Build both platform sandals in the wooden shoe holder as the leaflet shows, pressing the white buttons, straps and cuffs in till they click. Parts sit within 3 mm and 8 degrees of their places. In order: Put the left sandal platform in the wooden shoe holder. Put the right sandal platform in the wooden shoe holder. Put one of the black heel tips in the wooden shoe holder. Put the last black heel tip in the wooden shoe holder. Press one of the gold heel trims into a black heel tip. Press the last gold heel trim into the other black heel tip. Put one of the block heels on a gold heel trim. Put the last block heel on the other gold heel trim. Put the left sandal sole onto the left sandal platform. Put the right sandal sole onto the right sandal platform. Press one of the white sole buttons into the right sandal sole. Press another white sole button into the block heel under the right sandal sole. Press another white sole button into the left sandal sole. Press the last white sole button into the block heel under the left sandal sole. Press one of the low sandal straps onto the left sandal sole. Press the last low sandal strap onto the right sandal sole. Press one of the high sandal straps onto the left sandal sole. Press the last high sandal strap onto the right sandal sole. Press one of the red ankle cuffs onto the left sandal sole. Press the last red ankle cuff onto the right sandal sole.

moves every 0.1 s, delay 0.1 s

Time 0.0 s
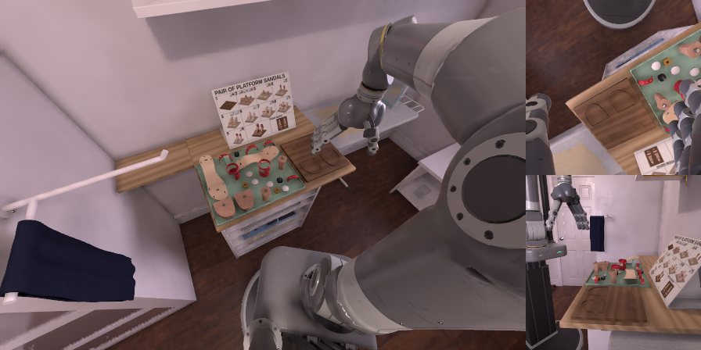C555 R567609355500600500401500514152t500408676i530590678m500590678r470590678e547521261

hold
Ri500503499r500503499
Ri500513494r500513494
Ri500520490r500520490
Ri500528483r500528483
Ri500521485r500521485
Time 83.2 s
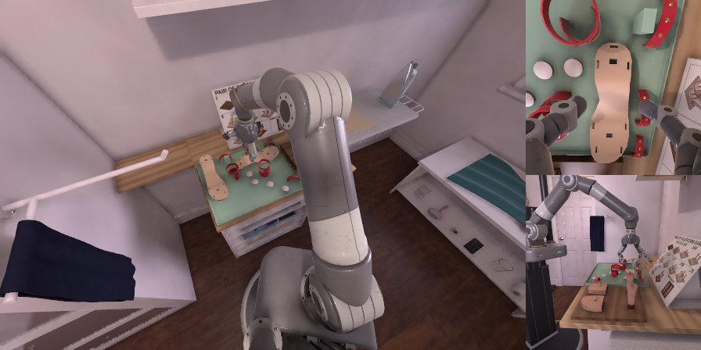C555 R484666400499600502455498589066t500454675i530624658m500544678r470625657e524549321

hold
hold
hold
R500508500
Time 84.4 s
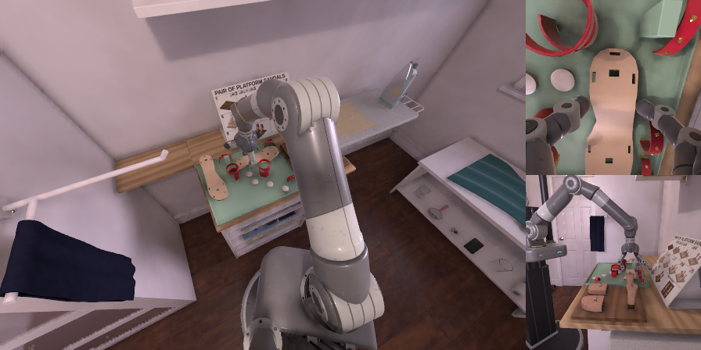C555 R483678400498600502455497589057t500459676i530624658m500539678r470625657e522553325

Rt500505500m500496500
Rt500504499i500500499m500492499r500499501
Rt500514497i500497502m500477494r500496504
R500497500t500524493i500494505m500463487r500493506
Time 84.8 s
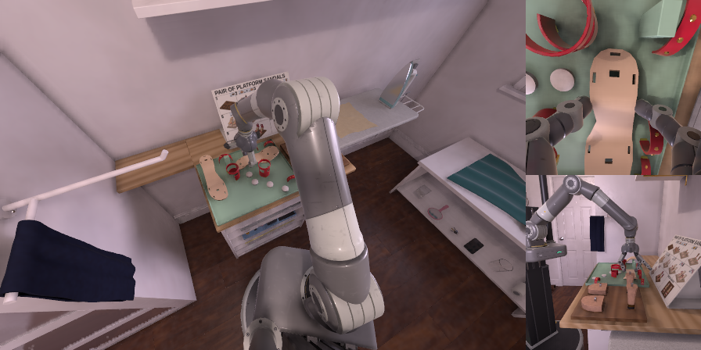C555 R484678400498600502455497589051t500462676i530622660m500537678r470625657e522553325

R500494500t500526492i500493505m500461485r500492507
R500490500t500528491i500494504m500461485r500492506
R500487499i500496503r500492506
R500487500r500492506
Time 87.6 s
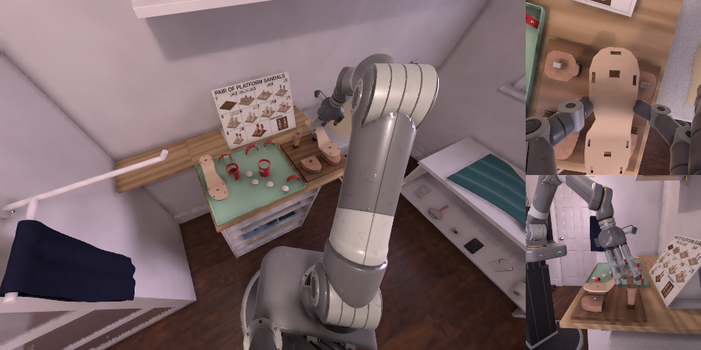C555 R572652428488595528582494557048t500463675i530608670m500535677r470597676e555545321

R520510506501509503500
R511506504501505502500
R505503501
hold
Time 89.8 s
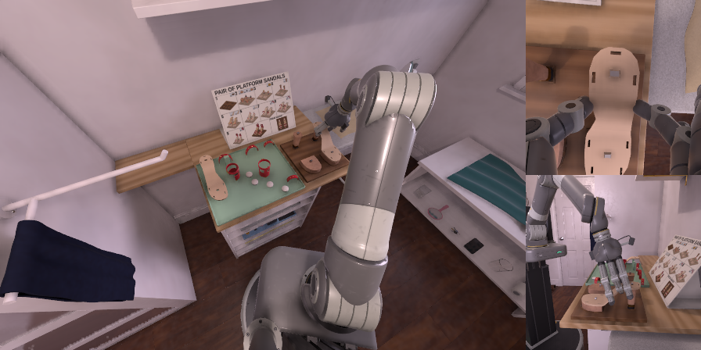C555 R580660431487594532589497546048t500463675i530608670m500535677r470597676e561551326

Rt500521494m500469490r500499500
Rt500507499m500489498
Rt500499500m500501500r500501500
Rt500498500m500502500r500501500
Rt500497500m500502500
Rt500496500m500503500
Rt500492500i500508494m500507500r500513492
Ri500507495r500517490
Rt500496500i500513490r500516490
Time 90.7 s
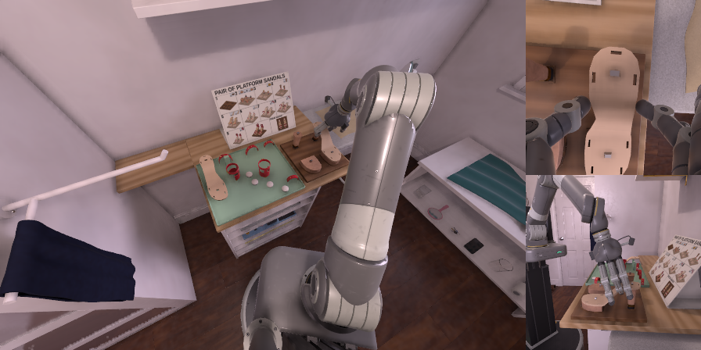C555 R580660431487594532589497546059t500458676i530609670m500540678r470599675e561551326

Rt500498500i500510492r500516489
R500498500t500501500i500510491m500499500r500513490
R499488499500499500500t500504500i500505496m500494500r500507494
R495476498501497499500t500500501i500504496m500499500r500504496
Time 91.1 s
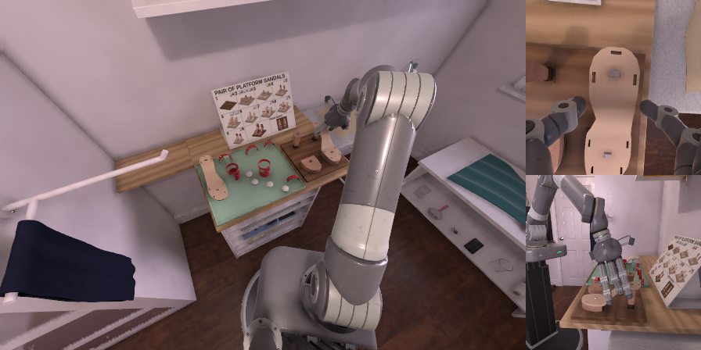C555 R580660431487594532589497546067t500454676i530620661m500544678r470621661e561551326

R485471494501491497500t500501500
R473473489502483495500t500499500
R459479484503475492500
R449483479504469490500
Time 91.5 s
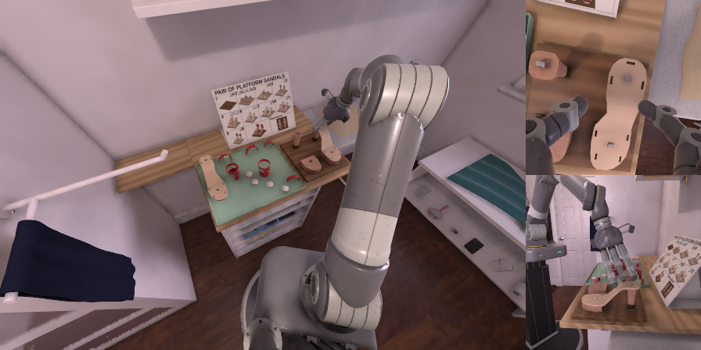C555 R573649428486594532581492558064t500455676i530624657m500543678r470624657e558544319

R442488477504466489500
R441492476504465489500
R440497476504464488500
R441499476505464488500
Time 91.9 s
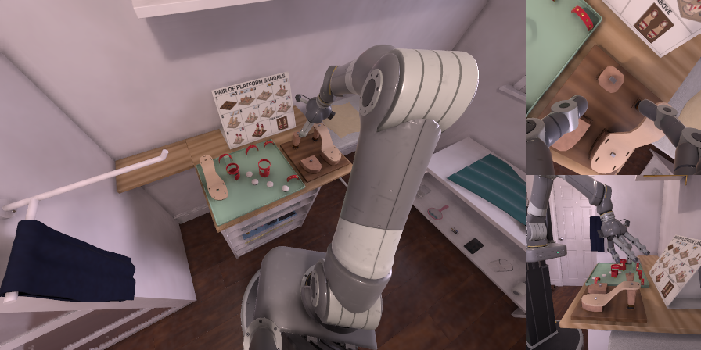C555 R549643418486594532540476589065t500455676i530624657m500543678r470625657e552535308

R439502476505463489500
R440505476504463489500
R441507476504464489500
R440508476505464489500
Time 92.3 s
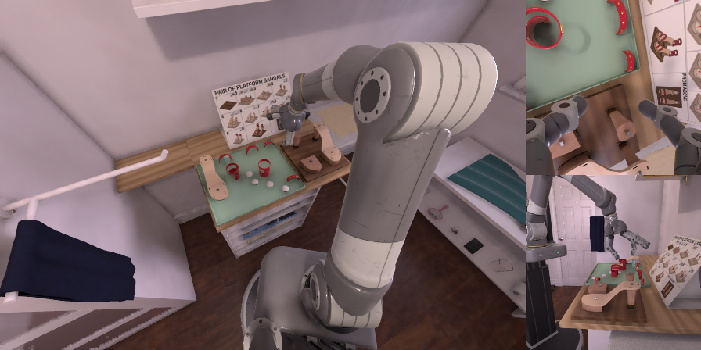C555 R522644407485594531480466592065t500455676i530624657m500543678r470625657e546531301

R440510475506464489500
R440511476506465489500
R440512476505464489500
R440512476505464489500
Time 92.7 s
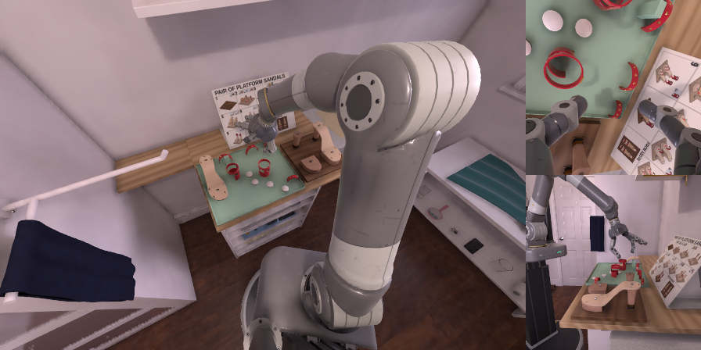C555 R495649396484594531429467563065t500455676i530624657m500543678r470625657e540530299

R440513476506464489500
R440513476506464489500
R441513476506464489500
R442513477506465490500
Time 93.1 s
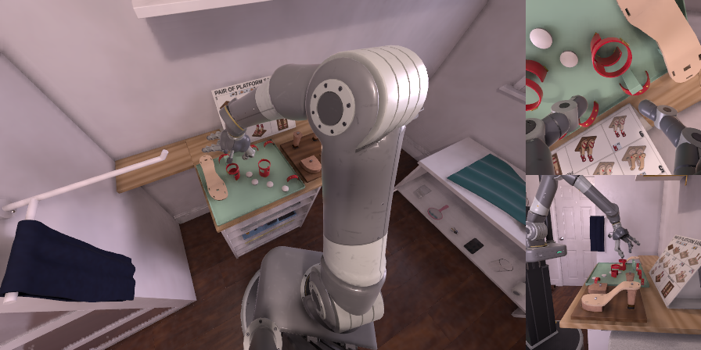C555 R469654385484594530403480511065t500455676i530624657m500543678r470625657e531533301

R450512479505470491500
R459511483504476493500
R472508489503483496500
R485506494502490498500
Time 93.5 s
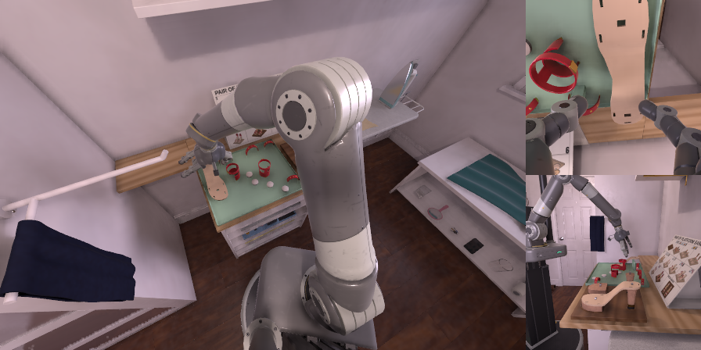C555 R446660376484594529407495464065t500455676i530624657m500543678r470625657e521538305

R494503497
hold
hold
R501499500500500500500
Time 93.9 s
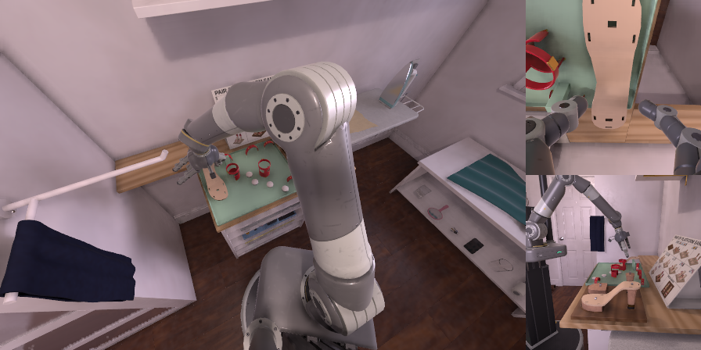C555 R442662374483594530410498456065t500455676i530624657m500543678r470625657e518539306

hold
R500501500
R500506501
R500512501500499500500
R500517500
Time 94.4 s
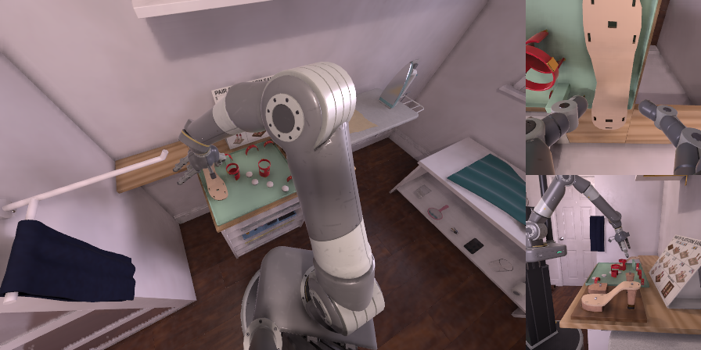C555 R442663374483594530410498456065t500455676i530624657m500543678r470625657e518539307

R500520499
R500519500
R500517500t500504500m500496500
R501512499t500505500m500495500
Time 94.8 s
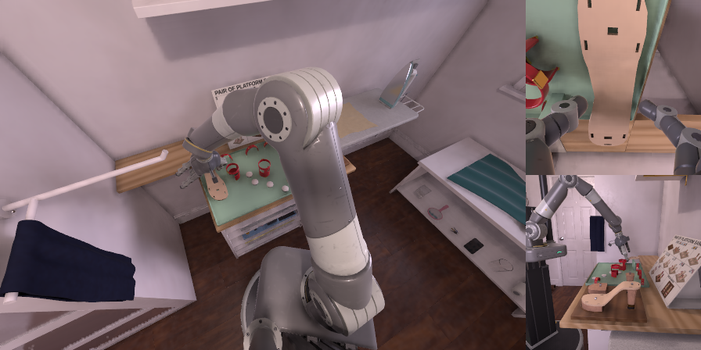C555 R442671374483594529411498455065t500455676i530624657m500543678r470625657e515542309

R501507500t500505500
Rt500499500m500495500
Rt500503500r500500501
Rt500511498i500496504m500484497r500495504
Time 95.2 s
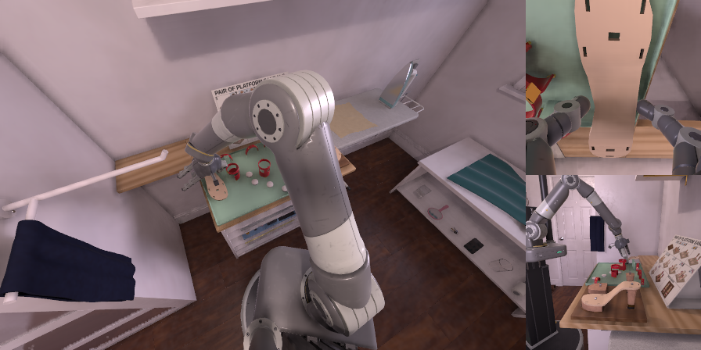C555 R442674374483594529411498455058t500458676i530624657m500539678r470625657e514544310

Rt500519496i500493506m500475493r500493506
Rt500521495i500493506m500471491r500493506
Rt500521495i500492506m500470491r500492506
R500498500i500492506r500492506
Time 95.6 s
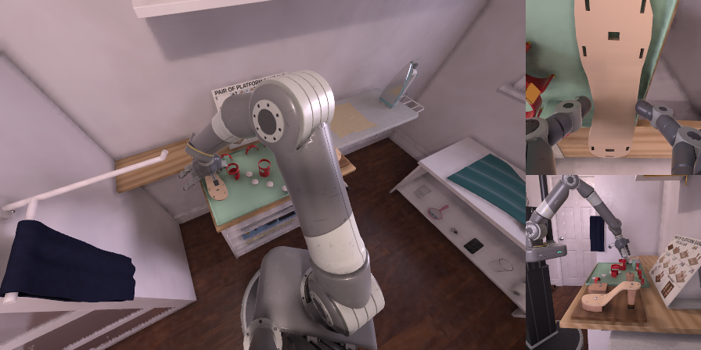C555 R442675374483594529411498455054t500460676i530618662m500537678r470618662e514544310

R500494500i500492506r500492505
R500489500i500492505r500492505
R500487500i500492505r500492505
R500487500i500492505r500492505
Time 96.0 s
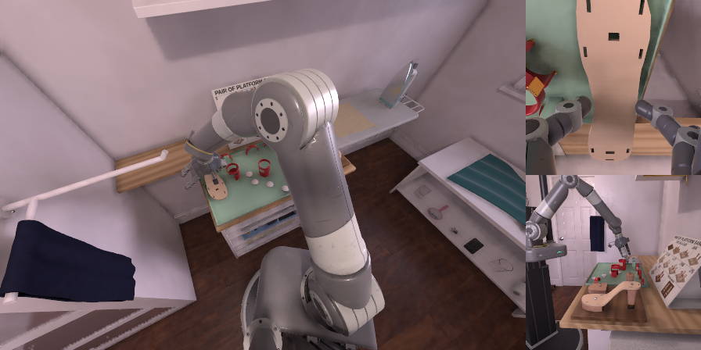C555 R442672374483594529411498455054t500460676i530608669m500537678r470608669e515543310

R500489500i500492505r500492505
R500493500i500493504r500491504
hold
Rr500495502
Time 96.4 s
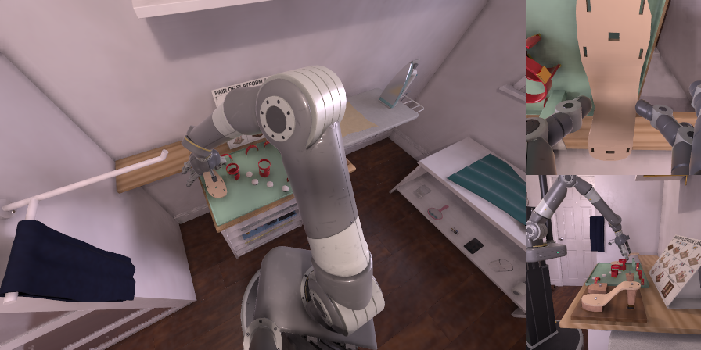C555 R442668374483594529411498455054t500460676i530599675m500537678r470598675e516541308

hold
R501497500
R502483500
R505467501
R515458504
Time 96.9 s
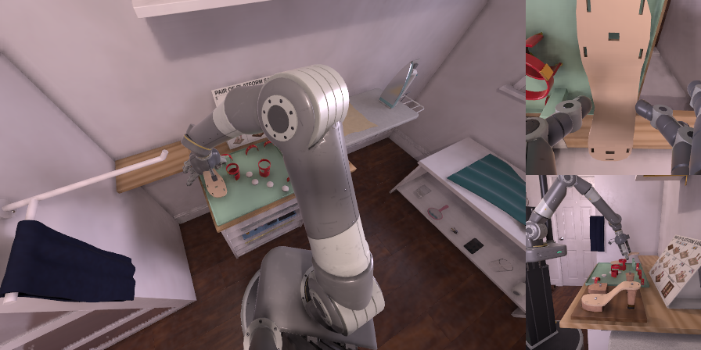C555 R442665374483594529411498455054t500460676i530598675m500537678r470595676e518540307

R525458508
R538464513499500500500
R549471516
R558481519
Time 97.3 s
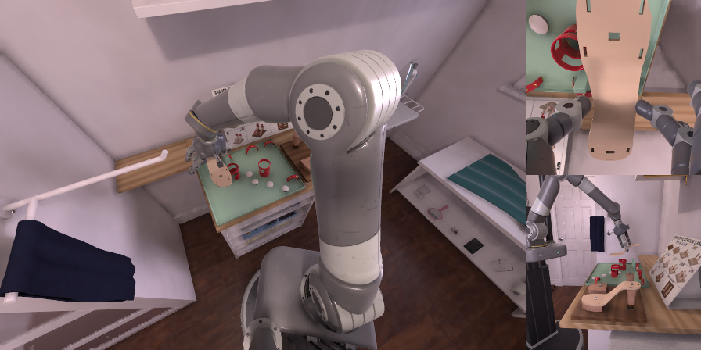C555 R453647378482594530411498455054t500460676i530598675m500537678r470595676e529533300

R561489521498501499500
R562497521
R562502521
R563507520
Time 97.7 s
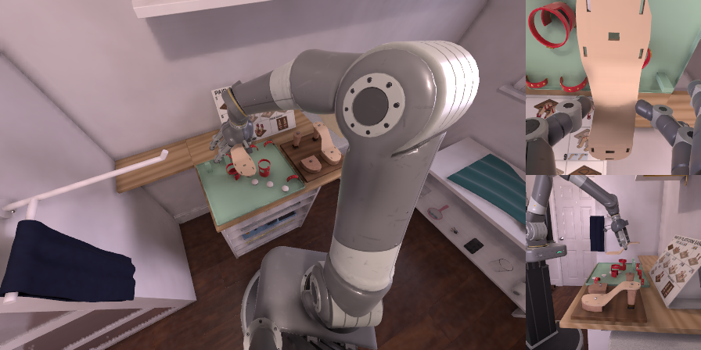C555 R479642387483594528411497455054t500460676i530598675m500537678r470595676e541529296

R563511520499501499500
R562515520
R561517520499501499500e519507511
R562518520e520509514
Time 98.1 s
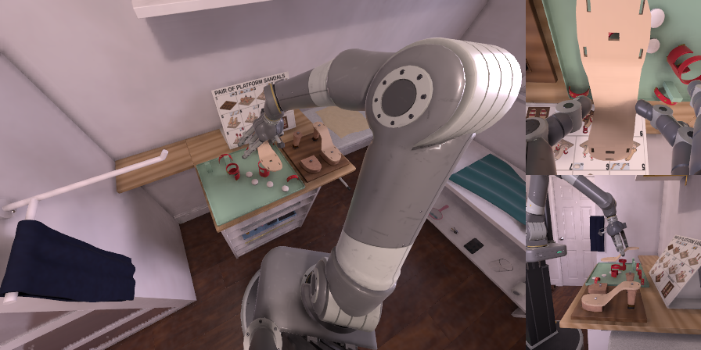C555 R506646396484595527410497456054t500460676i530598675m500537678r470595676e551530299

R561518520
R561518519499501499500
R558517519
R549515516
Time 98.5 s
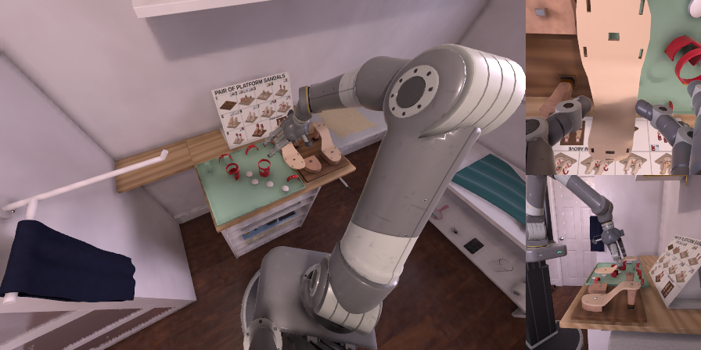C555 R534654405485595526410497457054t500460676i530598675m500537678r470595676e562535306

R540513512
R527509508
R515505505500500499500
R506502502
